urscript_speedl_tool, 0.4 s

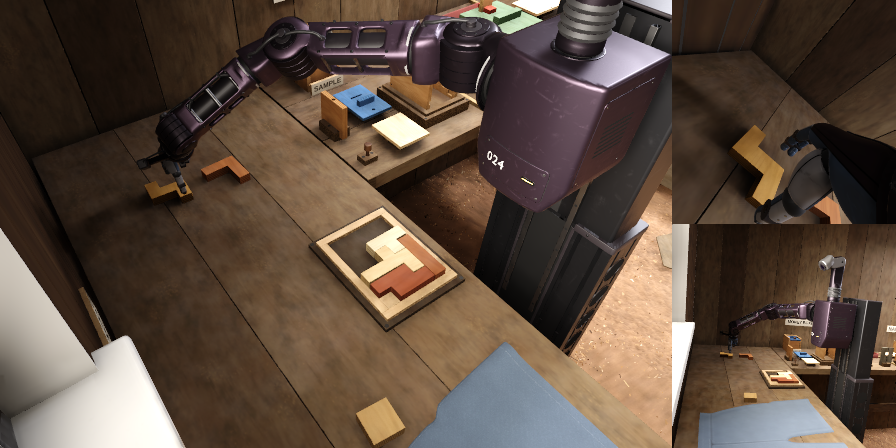R -363 743 867, 0 100 0, -53 0 85, 69, tips 13 -2 105, 20 80 106, 6 81 105, -9 34 56, -18 33 49. Base. Camera 795, -1 72 70, 100 1 0

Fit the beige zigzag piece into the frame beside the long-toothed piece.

speedl(in_tool([0.000, 0.000, 0.066, 0.00, 0.00, 0.00]), a=5)
rq_move(81)
set_thumb([0.000, 0.013, 0.000])
set_index([0.000, -0.009, 0.000])
set_middle([0.000, -0.009, 0.000])
set_ring([0.000, 0.000, -0.002])
set_little([0.000, 0.000, 0.000])
set_base([0.000, 0.000, 0.000])
